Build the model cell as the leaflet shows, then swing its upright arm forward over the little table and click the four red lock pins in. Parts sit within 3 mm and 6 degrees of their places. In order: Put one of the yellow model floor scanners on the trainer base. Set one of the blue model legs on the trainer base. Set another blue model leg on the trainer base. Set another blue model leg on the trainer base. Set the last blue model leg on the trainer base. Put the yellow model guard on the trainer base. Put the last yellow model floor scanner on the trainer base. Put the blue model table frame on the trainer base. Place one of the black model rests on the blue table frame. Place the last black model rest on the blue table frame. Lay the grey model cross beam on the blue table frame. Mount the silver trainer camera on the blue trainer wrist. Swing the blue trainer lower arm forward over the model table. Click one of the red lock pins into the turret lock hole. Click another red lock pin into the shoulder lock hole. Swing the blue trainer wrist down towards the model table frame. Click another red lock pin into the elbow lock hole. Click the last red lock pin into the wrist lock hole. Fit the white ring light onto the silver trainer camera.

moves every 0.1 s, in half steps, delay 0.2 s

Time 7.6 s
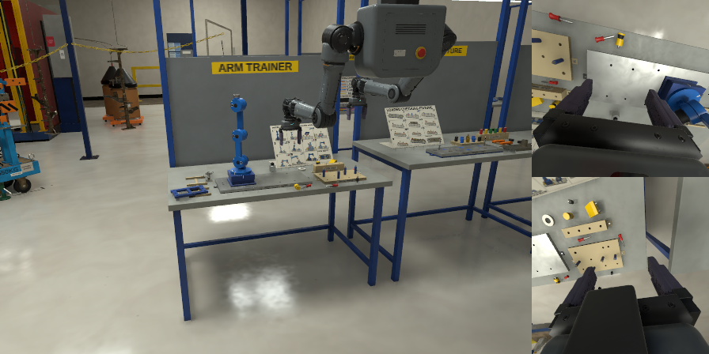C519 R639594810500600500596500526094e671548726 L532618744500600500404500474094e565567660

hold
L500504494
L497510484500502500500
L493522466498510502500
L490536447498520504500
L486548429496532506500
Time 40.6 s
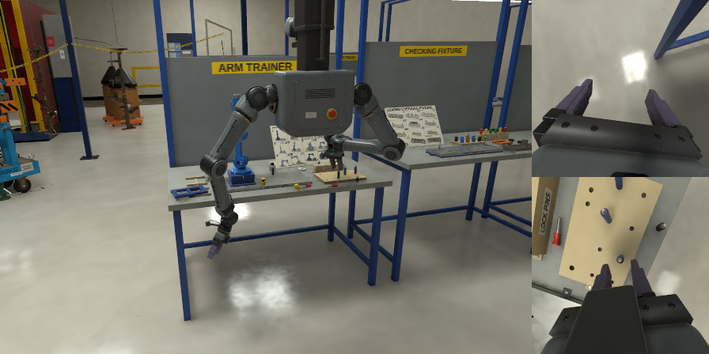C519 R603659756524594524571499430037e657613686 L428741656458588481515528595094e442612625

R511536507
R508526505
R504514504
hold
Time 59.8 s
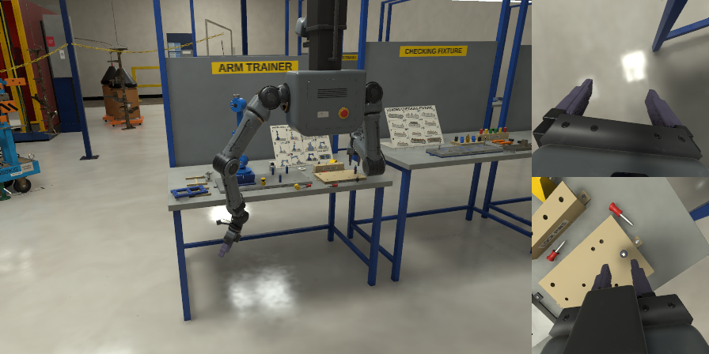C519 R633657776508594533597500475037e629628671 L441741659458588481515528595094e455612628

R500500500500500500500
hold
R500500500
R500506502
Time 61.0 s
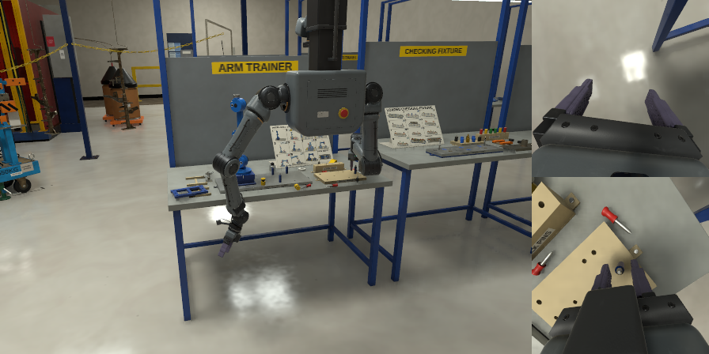C519 R635668780509594533597500475037e626629673 L441741659458588481515528595094e455612628

R500500500500500500463
hold
hold
hold
hold
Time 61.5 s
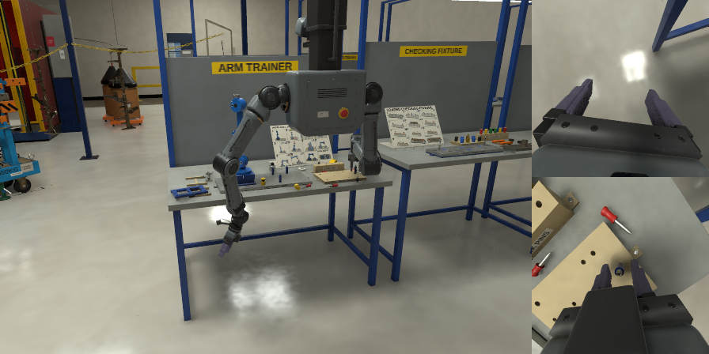C519 R635668780509594533597500475023e625629673 L441741659458588481515528595094e455612628

hold
hold
hold
R500490500
R500482502
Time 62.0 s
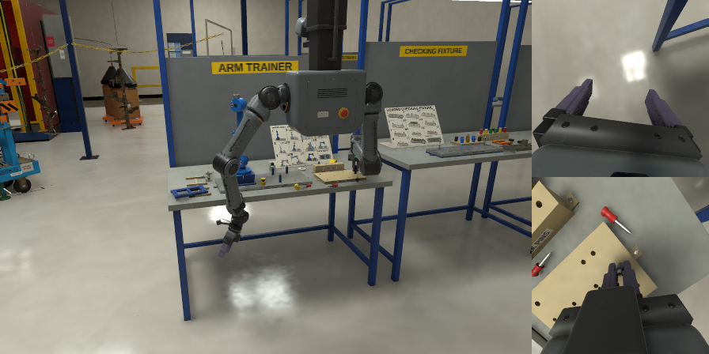C519 R635668780509594533597500475013e625629673 L441741659458588481515528595094e455612628

R500472502
R500464500
R500458500
R500458500
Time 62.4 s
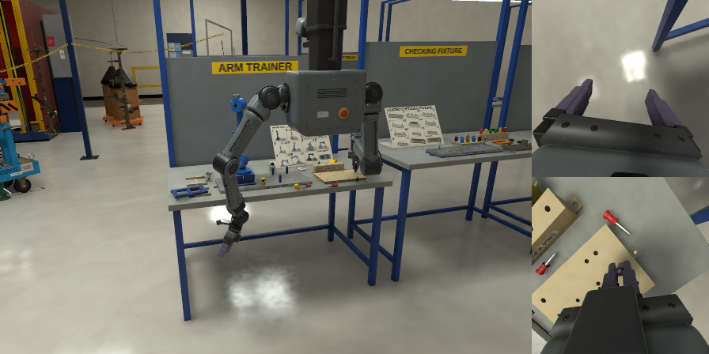C519 R635662780509594533597500475013e627629674 L441741659458588481515528595094e455612628

R500466500
R500476500
R500488500
hold
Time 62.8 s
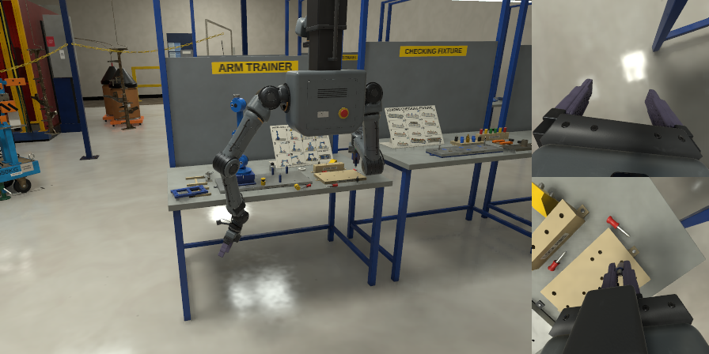C519 R635654780509594533597500474013e629629676 L441741659458588481515528595094e455612628

hold
B500501500
B500510500
B500524500
B500539500
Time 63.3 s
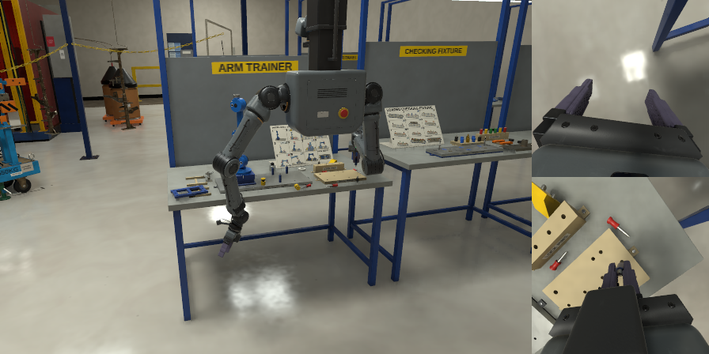C519 R635654780509594533597499475013e628629675 L441741659458589481515528595094e454612628

B500548500
B500550500
B501543500
B501530500
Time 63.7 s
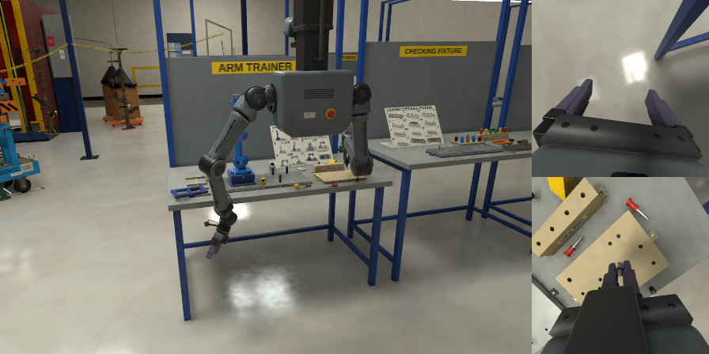C519 R615654775509594533597500475013e610629670 L420741653457588480515528595094e435612623

B500513500
hold
hold
hold
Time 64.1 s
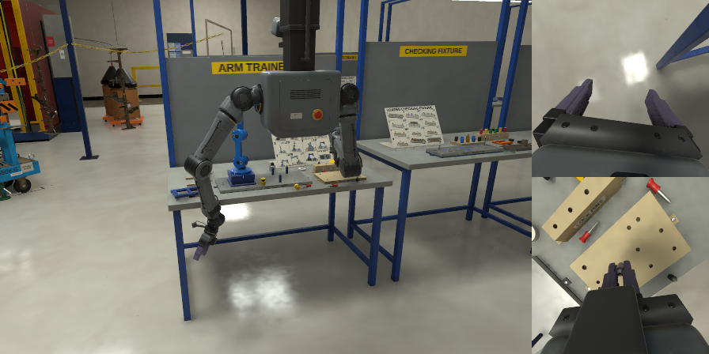C519 R607654773509594533597500475013e602629668 L413741651458588480515528595094e427612621

hold
hold
hold
hold
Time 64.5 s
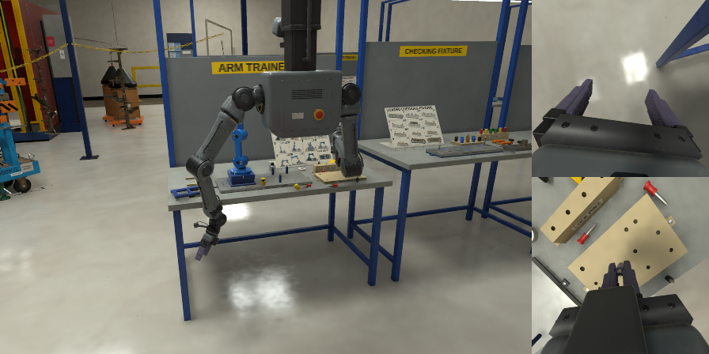C519 R607654773509594533597500475013e602629669 L413741651457588480515528595094e428612621

hold
hold
R488500495500498500500
R473498490500496500500
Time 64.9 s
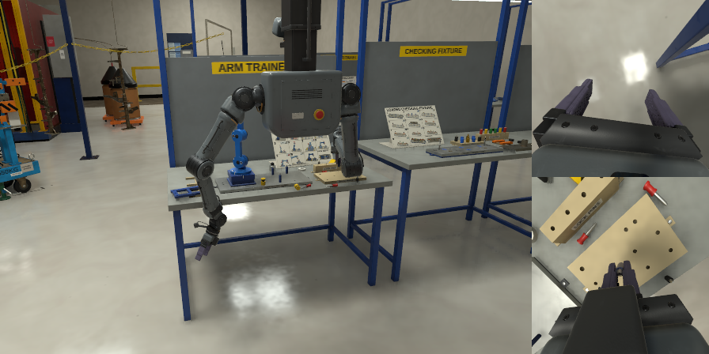C519 R608654773509594533597500475013e602629669 L414741652458588481515528595094e428612621

R449498484500490500500
R424500476500482498500
R405498471502474498500
R399498468500466500500
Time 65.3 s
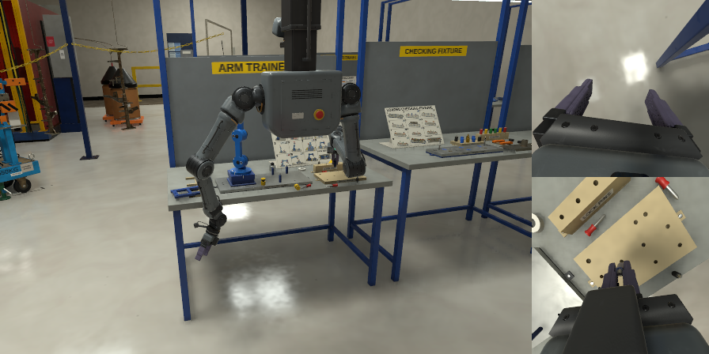C519 R597654769507594534598499482013e607628665 L414741652458588480515528595094e428612621

R395498466500460500500
R391500467500458500500
R391502469500458502500
R393502468500458502500
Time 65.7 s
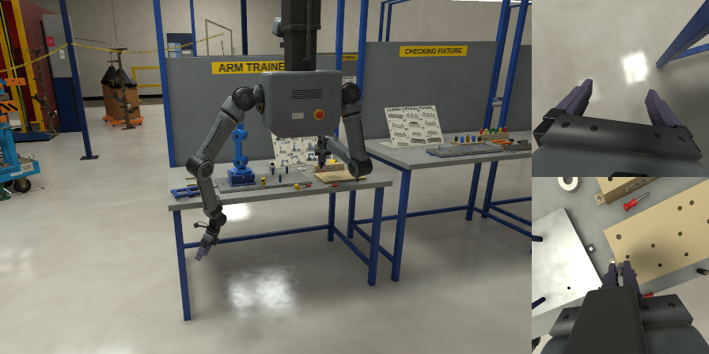C519 R574654762499594535599497510013e612627664 L414741651458588480515528595094e428612621

R391506467498460502500
R395512466498462502500
R407524469498468502500
R424534476498476502500
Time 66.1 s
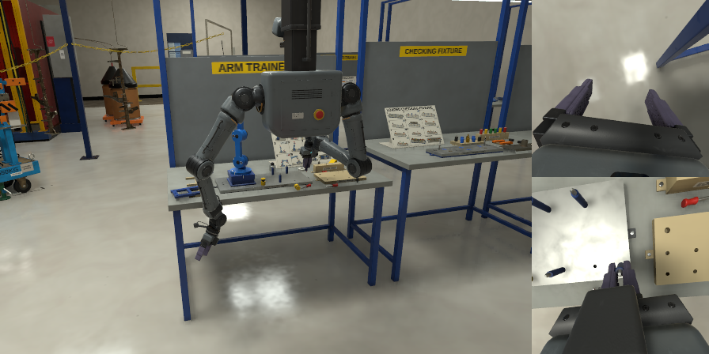C519 R551655754488594532592499539013e609628666 L414741652458588480515528595094e428612621

R453536484498486502500
R475528492500494502500
R492516497
hold
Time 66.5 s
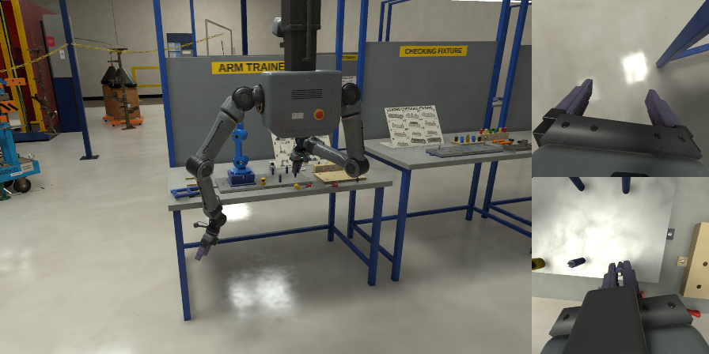C519 R539662750483594529587500550013e608628668 L414741652458588481515528595094e428612621

hold
hold
R502502502498500498500
R502504502
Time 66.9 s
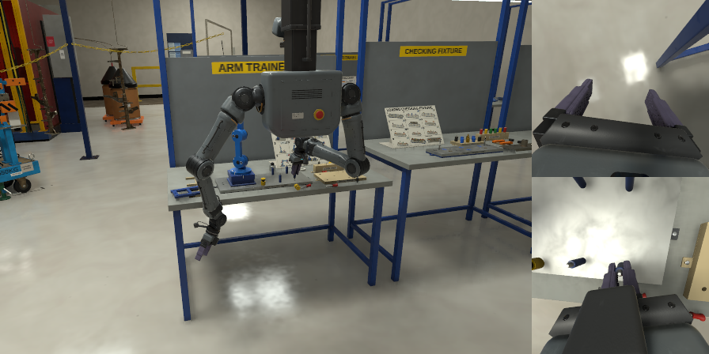C519 R539663750483594530586500550013e608628668 L414741652458588481515528595094e428612621

R502508502
R502512500
R500514500
R500514500
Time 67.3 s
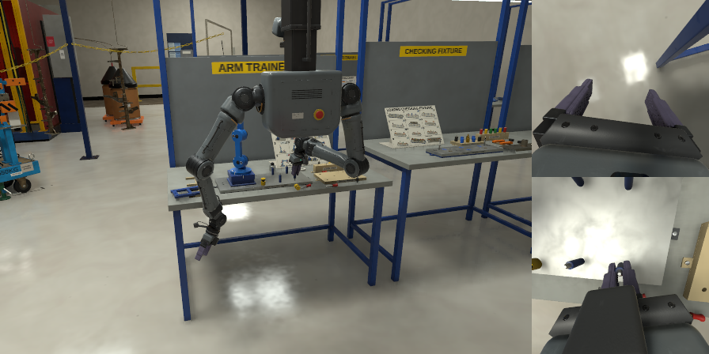C519 R540665750484594529586500550013e608628668 L414741652458588481515528595094e428612621

R500514500
R502514498
R502510498
hold
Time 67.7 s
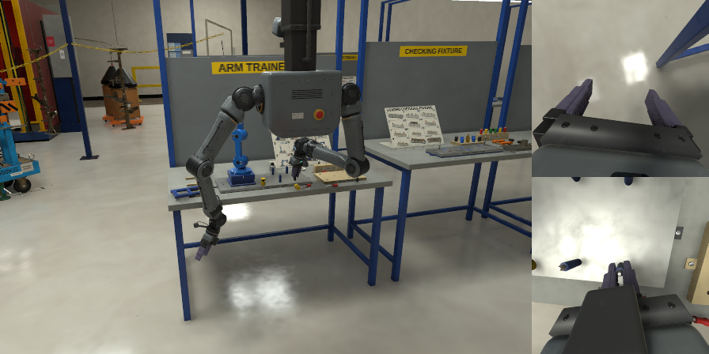C519 R540668750484594529586500550013e608628667 L414741652458588481515528595094e428612621

hold
R500504500498500498518
hold
hold
hold
